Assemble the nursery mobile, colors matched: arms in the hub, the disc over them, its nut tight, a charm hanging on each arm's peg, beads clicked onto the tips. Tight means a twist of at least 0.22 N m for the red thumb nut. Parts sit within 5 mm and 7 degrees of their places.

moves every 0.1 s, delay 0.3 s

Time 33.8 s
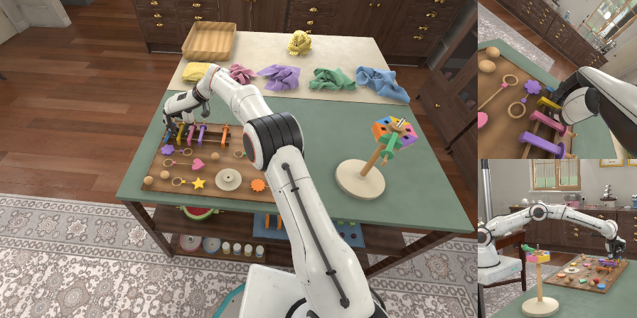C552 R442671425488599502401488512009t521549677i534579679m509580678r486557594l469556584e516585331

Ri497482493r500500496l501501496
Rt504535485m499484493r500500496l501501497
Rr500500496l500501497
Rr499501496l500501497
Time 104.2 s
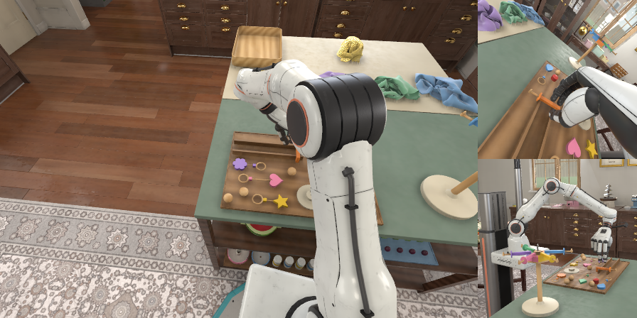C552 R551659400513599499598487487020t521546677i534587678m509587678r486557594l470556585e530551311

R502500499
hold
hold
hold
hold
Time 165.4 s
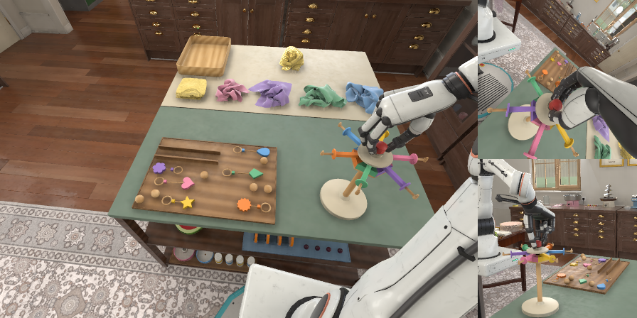C552 R600623360501600500400500509024t521544676i533589677m509589676r486557588l470557579e569538284

R498500499500506500500t502519495i499491498m500493498r499501497l500501497
R498501498500518501500m500494498r499501497
R498501498500531501500t502518495i499492498r499502498
R498502498501542500500t502517495i499493498r500502498
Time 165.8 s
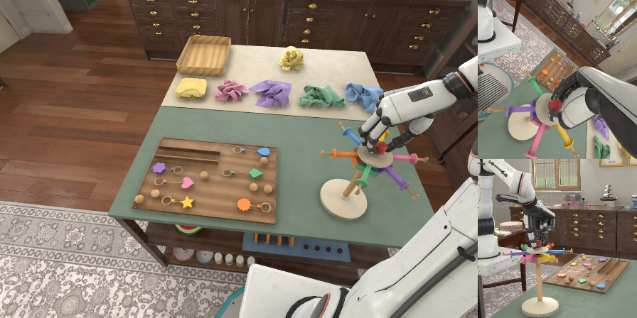C552 R600623360501600500400501509024t521543676i533589677m509589676r486558583l470558575e569538284

R498502498501548500500t503515496i499495498m500495498r500502499
R498502498501549500500m500496499
R498502498501546500500t503514497i499495499
R498502498502542500500t503515496m499495499
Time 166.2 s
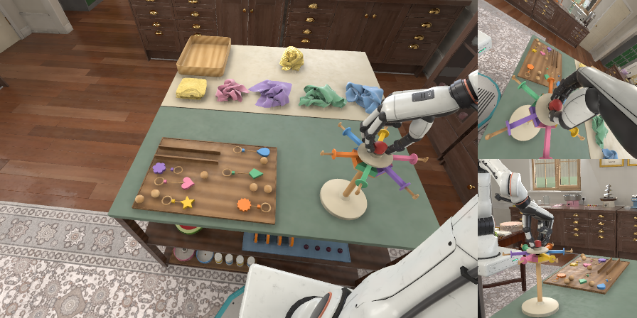C552 R600623359500600499413501550024t520543676i534588678m509589677r486560580l469559573e563533275

R498502499502537499500
R498502499501534499500
R498503499501530499500t503513497i499494498
R498503499501526499500
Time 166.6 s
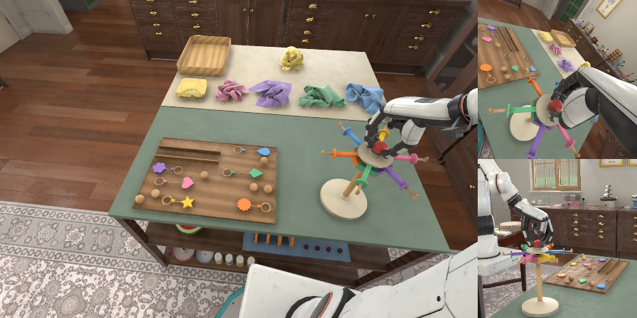C552 R600623359499600499465501594025t520543676i534589678m509590677r486561580l469559572e549529259

R498503499500524499500t504512497
R498503499500522499500
R498503499500521500500
R498504498500520500500
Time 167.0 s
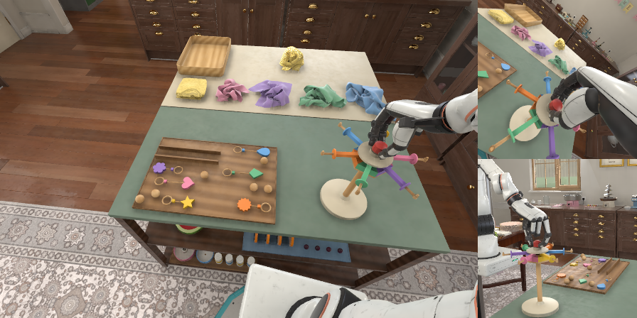C552 R600623359500600500510500600025t520544676i534589678m508590677r486561580l469559572e540528249

R498504499499519500500
R498504499499519500500t503513497i499492498m500494498
R499504499499520500500
R499504498499521500500m500493497
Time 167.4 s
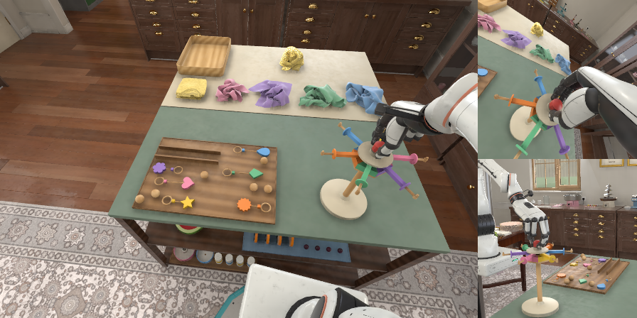C552 R600623359500600501541499591025t521544676i534590678m508590677r486561580l469559572e537529244

R499504499499522500500i498492498
R499504499499522500500t502512497
R499504499499526500500
R499504499499532500500
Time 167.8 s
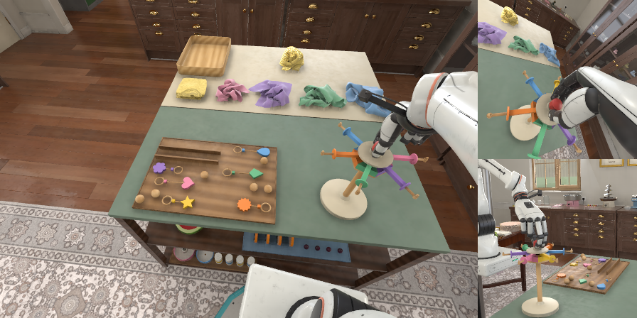C552 R600623360499600501566500575024t522545676i534590678m508590677r486561580l469559572e538529242

R499504499498537500500
R499505499498542500500
R499505499498546500500
R500504499498550501500
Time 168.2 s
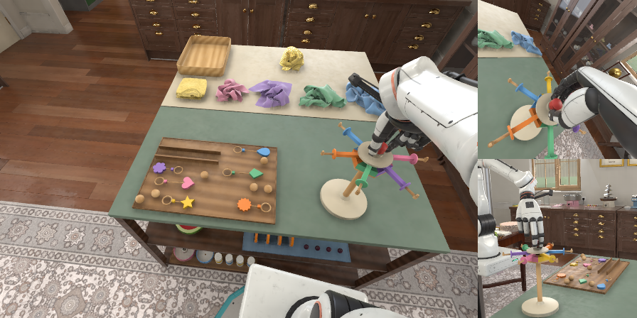C552 R600623360500600502590500543024t522544676i534590678m508590677r486561580l469559572e541529246

R500504499498552502500
R500504499498552502500t500512497m500495499
R500504499498555502500
R500504499498555502500i499493498m500496498
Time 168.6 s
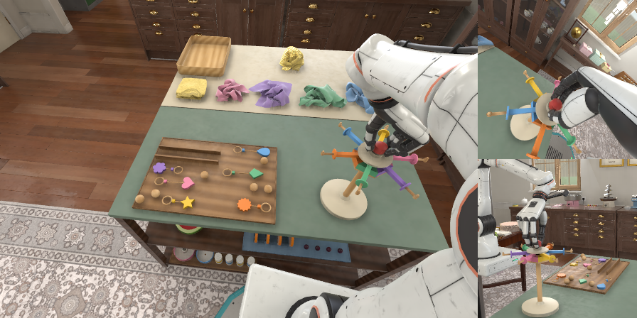C552 R600623360501600502597500476025t523544676i534590678m508589677r486561580l469559572e546529264

R500504499498555502500t499511497i499494498
R500504499499556502500m500497499
R500504499499556502500i499495499m500497499
R499503499500554503500t501513497m500496499
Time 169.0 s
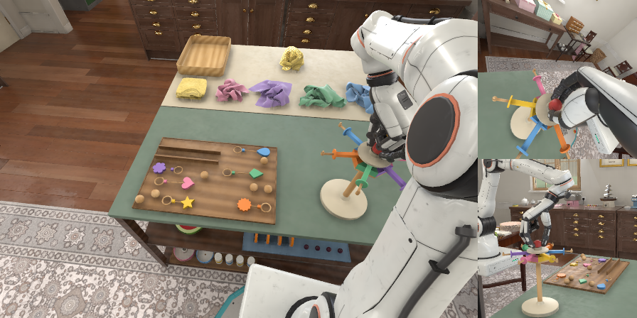C552 R600623360501600502550501413025t522543677i534589678m509589677r486561580l469559572e552536287

R499503498500552503500
R500503498500549502500i499494498m500495498
R499502498500546502500m500496498
R499502498501543502500t501511497i499495498
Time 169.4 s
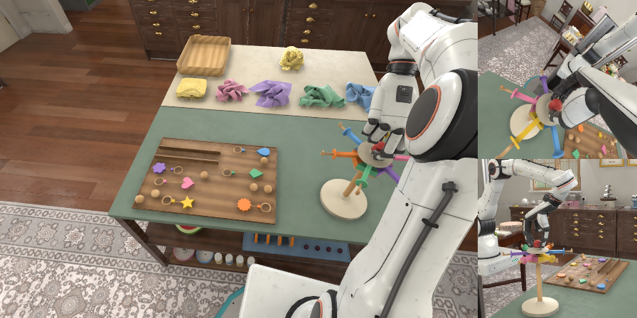C552 R600623360502600500469501405025t521543676i534589678m509589677r486561580l469559572e563544299

R499502498501535502500t501512497i499496499
R499501498501527501500t502513497i499495499
R499501499501516501500t503515496i499494499m500495498
hold
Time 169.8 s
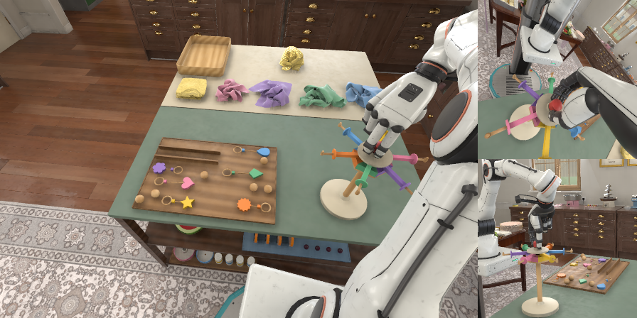C552 R600624360501600499415501447025t521543677i534588677m509589676r486561580l469559572e570544296

hold
R498501498t502511497i499495498m500496498
R498500498501499500500t500504499i500498499m500498499
Rt500499500i500501500m500501500
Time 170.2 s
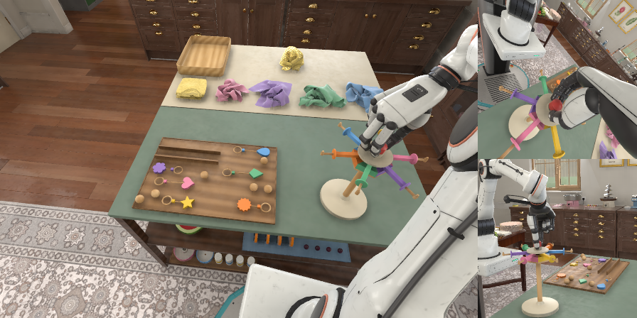C552 R600624360500600499404500471025t521543676i534589678m509589676r486561580l469559572e571542292

R498500499500497500500i500502500
R499500499500487500500t500499500i500502500m500502500
R499501499500475500500t500499500i500503500m500503500
R499501500500465500500t500496499i500506500m500505500r500499501l500499501
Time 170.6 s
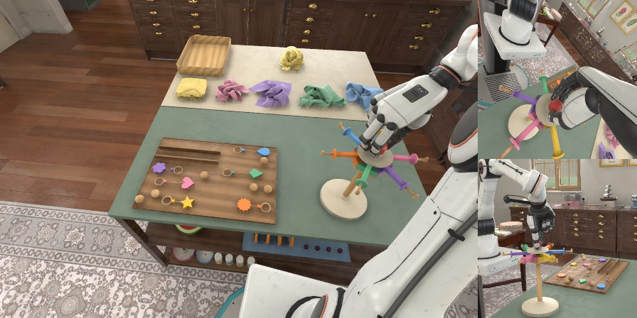C552 R600623360500600500405501470027t520541677i534589677m509589676r486561580l469559572e570542291

R499501500500460499500t500496500m500504501r500499502l500499504
R498502500500456499500m500503501r500498509l500498504
R498502499499450498500t501499500r500498506l501498508
R499502499499447498500
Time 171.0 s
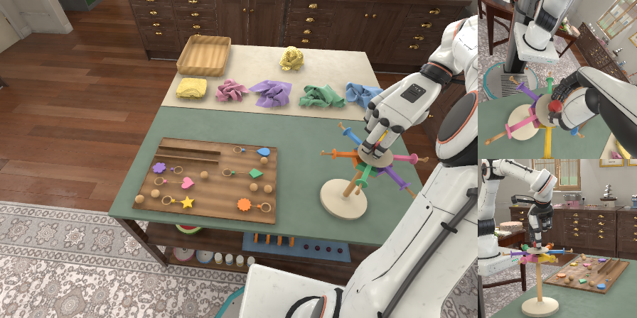C552 R600623360500600501420500440033t521539676i534593677m509593676r486560580l469559573e570544296

R499501499499446498500t501501500r500500503l501499506
R499501498499445498500r500500503l500500503
R499501498499444498500r500500503
R499500498500444498500r500500503l501500501
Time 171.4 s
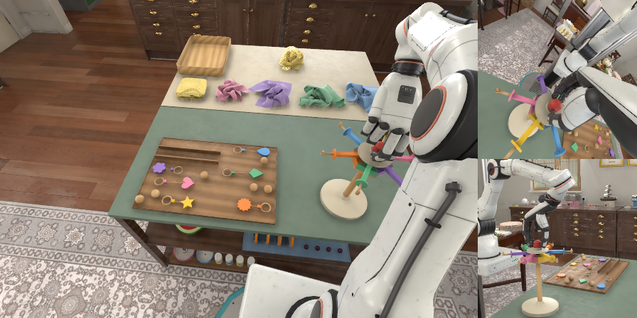C552 R600623360499600502481502402039t521536676i534596677m509596677r486558587l469556581e562543298

R500500498501444498500r500500503
R500499498501444498500
R500499498501446498500
R499500498501448499500
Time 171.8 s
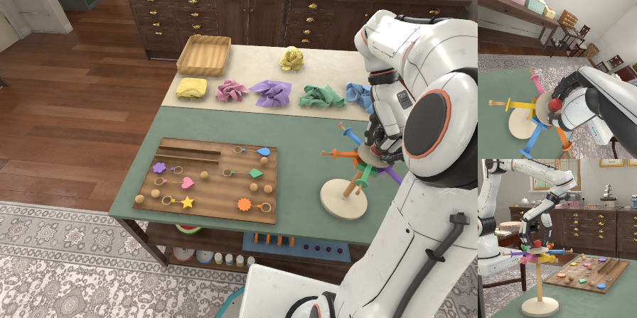C552 R600624360499600500560501420038t521537676i534596677m509596677r486558591l469556584e551535285

R499500498502449499500
R500499498502451499500
R501499498502459499500
R501499499502467499500
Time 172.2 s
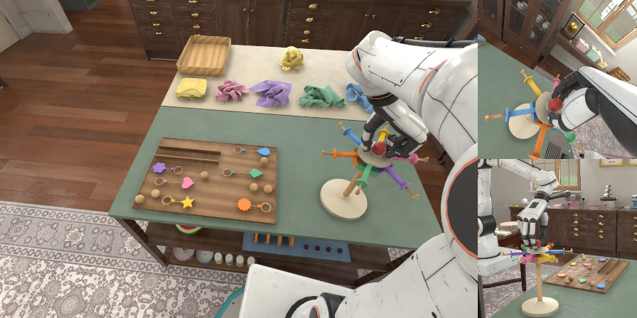C552 R600624360499600499599500490038t521537676i534596677m509596677r486558593l470556584e545529262

R500499499502470500500
R500499499502473500500
R501500499503477500500
R501500500502479500500
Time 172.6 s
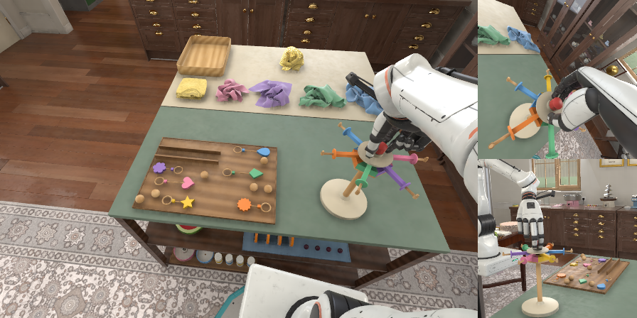C552 R599624360500600498586501551038t521537676i534596678m509596677r486558593l470556584e541529246

R501500500502480500500m500501500
R501499500502480500500
R501499499501480500500
R501500500501480500500
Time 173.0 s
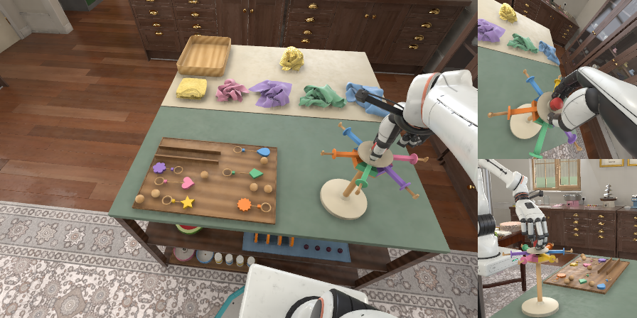C552 R599624359500600499561501579038t521537676i534596678m509596677r486558593l470556584e538529242

R501500501501480501500
R501500500501480501500
R502500500501478500500
R501501500501475500500
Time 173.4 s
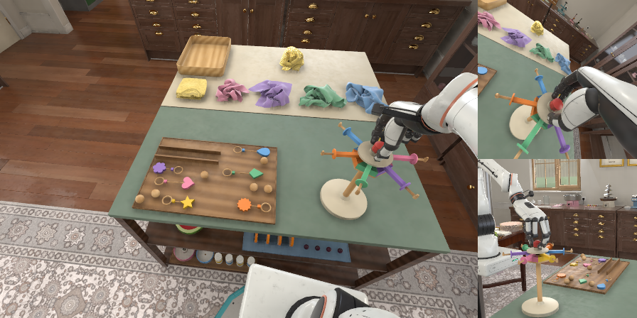C552 R599623359501600499535500594039t521537676i534596678m509597677r486558593l470556584e537529244

R501500501501473501500
R501500500500470501500
R502501500500466501500
R502501500500464501500
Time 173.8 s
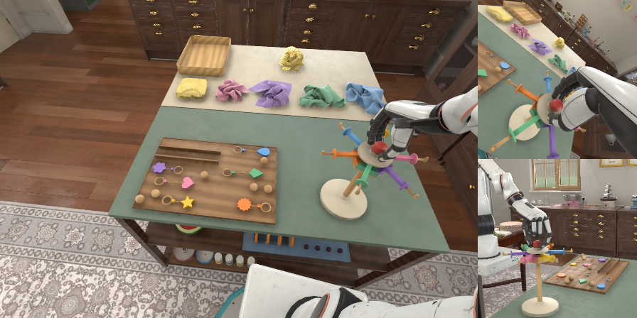C552 R600623359501600500501500600039t521537676i534596678m509597677r486558593l470556584e541528250

R501501500500460501500
R501501500499454500500
R501502501499453500500
R501502501498456501500
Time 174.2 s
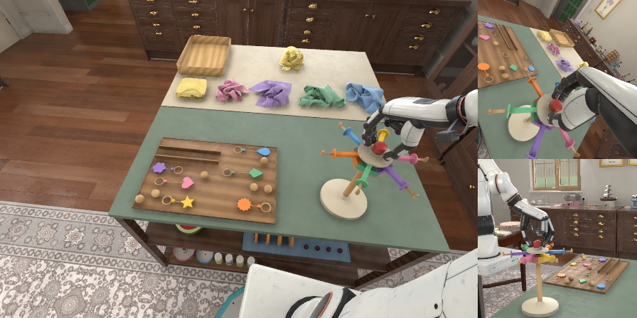C552 R600623359501600501453500588039t522537676i534596678m509597677r486558593l470556584e551529261

R500501500498462501500
R500501500498472501500
R500501500498482501500
hold
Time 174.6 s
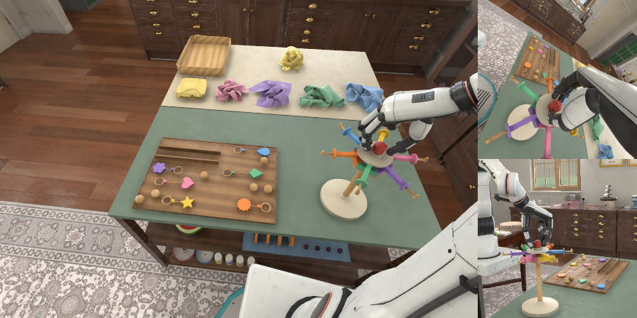C552 R600623359501600502407501538039t522537676i534596678m509597677r486558593l470556584e564534276

R500502499499498500500
hold
hold
Rt500504500i500497500m500496500
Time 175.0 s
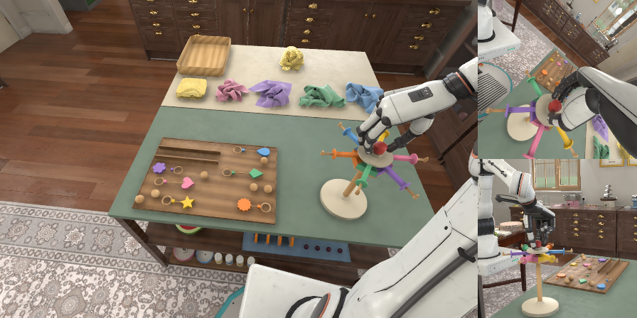C552 R600623360500600501400500509039t522537676i534596678m509597677r486558593l470556584e569538283

hold
Rt500504500i500497500m500496500
Rt500504500i500497500m500496500
Ri500497500m500496500
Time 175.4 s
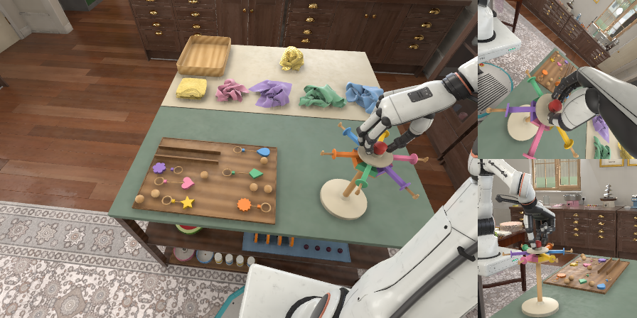C552 R600623360500600501400500509035t522539676i534595678m509595678r486558593l470556584e569538284

Rt500499500i500497500
Rt500503499i499500500m500499500
Rt501514496i499496499m500496498r500500497l500500497
Rt502523493i499492497m499491496r500500496l500500496
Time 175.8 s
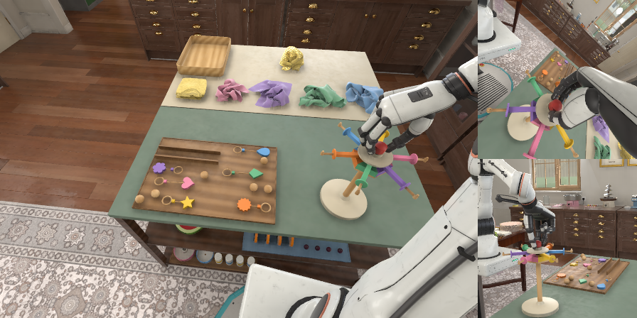C552 R600623360500600501400500509028t522541677i534591678m509590678r486558593l470556584e569538284

Rt502523493i499490497m499490496r500500496l501500496
Rr500500496l501501496
Rr499500496
Rr499501496l500501497
Rm500492497r500501496l500501497
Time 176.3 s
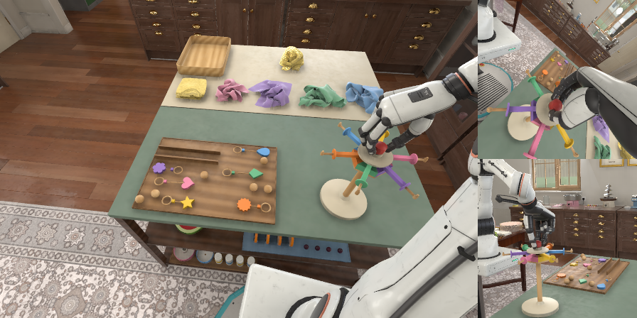C552 R600623360500600501400500509023t522544676i534590677m508588677r486557589l470556580e569538284

hold
Rt502520494m500493497r500501496l500501497
Ri498492498l500501497
R499500499500506500500r499501497
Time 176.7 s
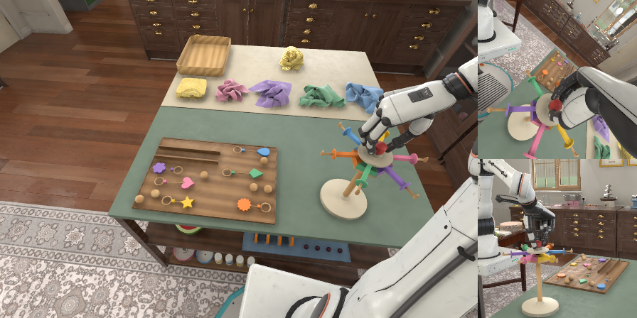C552 R600623360500600501400500509023t522544676i534590677m508588677r486558584l470558576e569538284

R499500499500517500500t501519495r499502498l500501499
R499501498500530500500
R499501498500542500500
R499502498501548500500t502517495i499492498m500493498r500501500
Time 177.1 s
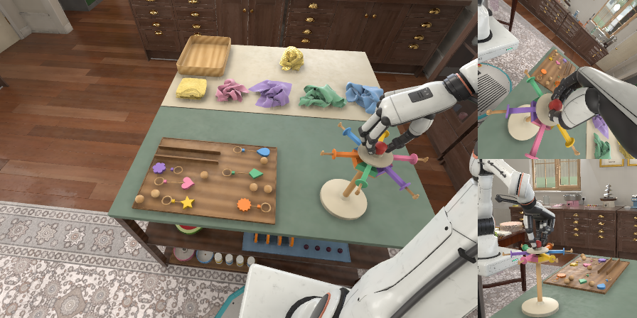C552 R600624360500600500401500516023t522544676i533590677m508588677r486559580l469559573e568537283

R498502498502548500500t502516495m500493498
R498502498502547500500i499493498m500494498
R498502499501542500500t502515496
R498502499501536499500
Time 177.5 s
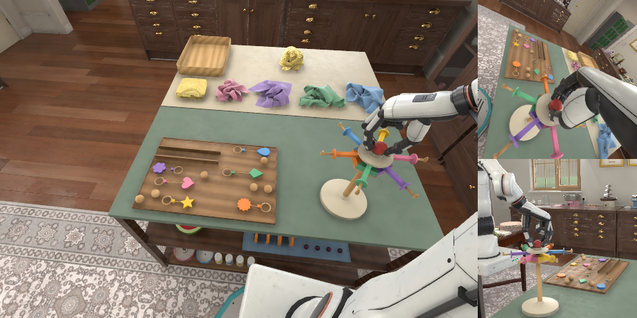C552 R600624359500600499429501571023t521545676i533590677m508589677r486560580l469560572e560532271

R499502499501534499500
R499502498501531499500t503515496
R499502498501526499500
R498503499500524499500
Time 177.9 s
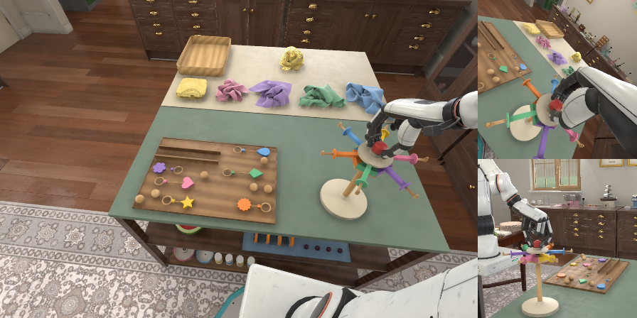C552 R600623359499600499483501599024t520545676i534590677m508589677r486561580l469560572e547528257

R499503499500522499500
R499503499500521499500
R499503499500520499500
R499503499500519500500
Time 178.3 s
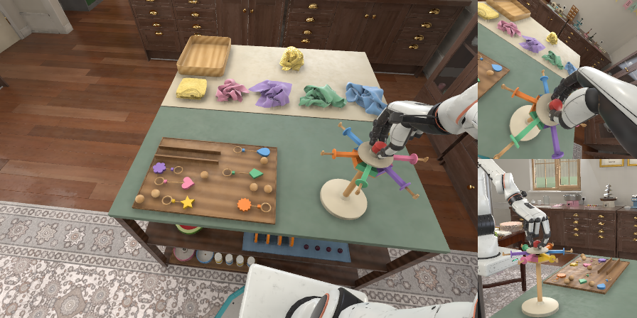C552 R600623360499600500522500597024t521545676i534590677m508589677r486561580l469560572e539528248

R499504498499519500500
R499504498499519500500
R499504499499520500500
R499504499499522500500
